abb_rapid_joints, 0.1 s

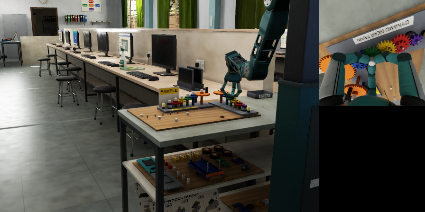R joints 11 21 84 -22 -72 -142, 542 -126 849, 3 3 -100, -67 74 0, 10, tips 0 -13 134, 12 7 135, -11 6 134. Torso joints 714. Base. Camera -959 968 1241, 89 -38 -24, -40 -92 0
MoveAbsJ [11.2,21.2,84.1,-21.9,-71.9,-142.0], vmax, fine, tool0;
g_MoveTo 10.0;
Set_thumb [0.0,-13.2,134.4];
Set_index [11.9,6.9,134.7];
Set_middle [-11.2,6.5,134.1];
Set_torso [714.1];
Set_base [0.0,0.0,0.0];

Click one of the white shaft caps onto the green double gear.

MoveAbsJ [11.4,21.3,83.7,-21.8,-72.0,-142.2], vmax, fine, tool0;
g_MoveTo 0.0;
Set_thumb [0.0,-12.2,134.5];
Set_index [11.0,5.9,134.7];
Set_middle [-10.2,5.5,134.1];
